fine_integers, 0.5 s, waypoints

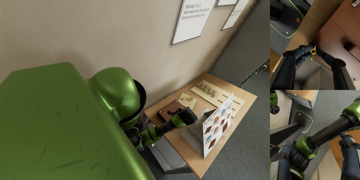R 235 -246 1355, 1 0 -100, 60 -80 1, 126, tips 0 -75 146, 12 74 147, -12 74 147. L 461 223 882, -5 -1 -100, 73 68 -4, 8, tips 0 11 146, 12 -13 146, -12 -15 146. Base. Head 66 46. Camera 66 73 1556, 28 64 -72, 91 -41 0
23548,-24561,135482,29779,9859,148,12610,0,-7485,14559,1152,7364,14674,-1152,7364,14674,46065,22300,88219,-12427,-28381,442,833,0,1116,14577,1152,-1345,14624,-1151,-1508,14601,0,0,0,11517,8007

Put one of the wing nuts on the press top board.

23564,-24511,135486,29787,9860,152,12610,0,-7483,14560,1152,7360,14675,-1152,7360,14675,45894,21800,88800,-12745,-29046,1236,1505,0,1491,14535,1151,-1761,14631,-1152,-1904,14610,-4,-8,0,11514,8007
